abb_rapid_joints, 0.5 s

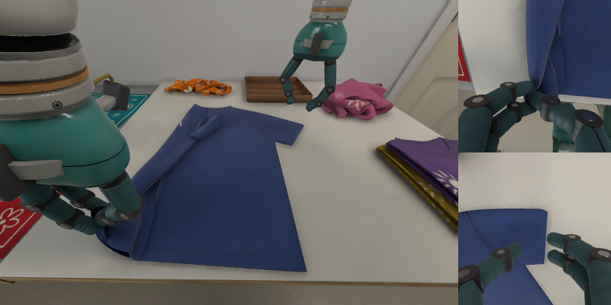R joints 89 43 -87 68 -84 76 -17, 562 -171 882, 0 0 -100, -50 -87 0, 29, tips 0 -24 146, 12 22 147, -12 23 147. L joints 72 46 -76 131 -106 101 2, 282 146 870, -1 23 -97, -12 -97 -23, 0, tips 0 2 141, 12 -10 146, -12 -3 143. Torso joints 486. Base. Head 0 42. Camera 192 0 1049, 74 0 -67, 0 -100 0
T_ROB_R: MoveAbsJ [88.9,42.7,-86.6,68.1,-84.2,75.6,-17.4], vmax, fine, tool0;
T_ROB_R: g_MoveTo 29.0;
T_ROB_R: Set_thumb [0.0,-23.6,145.6];
T_ROB_R: Set_index [11.5,22.3,146.8];
T_ROB_R: Set_middle [-11.5,22.7,146.8];
T_ROB_L: MoveAbsJ [72.5,46.4,-75.9,130.6,-105.6,101.1,1.7], vmax, fine, tool0;
T_ROB_L: g_MoveTo 0.0;
T_ROB_L: Set_thumb [0.0,2.3,141.2];
T_ROB_L: Set_index [11.5,-9.7,145.7];
T_ROB_L: Set_middle [-11.5,-2.6,143.5];
Set_torso [485.9];
Set_base [0.0,0.0,0.0];
Set_head [-0.1,42.0];

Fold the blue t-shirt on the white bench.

T_ROB_R: MoveAbsJ [88.9,42.8,-86.6,68.2,-84.2,75.5,-17.4], vmax, fine, tool0;
T_ROB_R: g_MoveTo 29.2;
T_ROB_R: Set_thumb [0.0,-24.0,145.7];
T_ROB_R: Set_index [11.5,22.9,146.9];
T_ROB_R: Set_middle [-11.5,23.4,146.9];
T_ROB_L: MoveAbsJ [84.9,28.1,-92.4,116.0,-97.9,105.9,11.2], vmax, fine, tool0;
T_ROB_L: Set_thumb [0.0,-15.9,130.3];
T_ROB_L: Set_index [11.5,10.9,135.7];
T_ROB_L: Set_middle [-11.5,11.3,136.5];
Set_base [0.0,-0.2,0.0];
Set_head [-0.2,42.0];
